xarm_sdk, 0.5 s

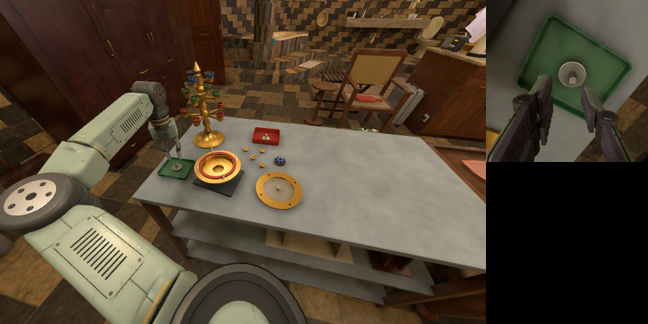R 755 252 86, 0 0 -100, -26 97 0, 30. Base. Head -3 44. Camera 238 -4 524, 72 -4 -69, -5 -100 0
arm.set_servo_cartesian([755.0, 252.2, 85.8, -179.8, 0.1, -165.0])
arm.set_gripper_position(213)
base.move(0.0, 0.0, 0.0)
head.move(-3.1, 43.9)

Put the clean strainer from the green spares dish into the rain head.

arm.set_servo_cartesian([754.9, 253.4, 78.7, -180.2, 0.1, -165.0])
base.move(0.0, -0.1, 0.0)
head.move(-3.2, 43.9)
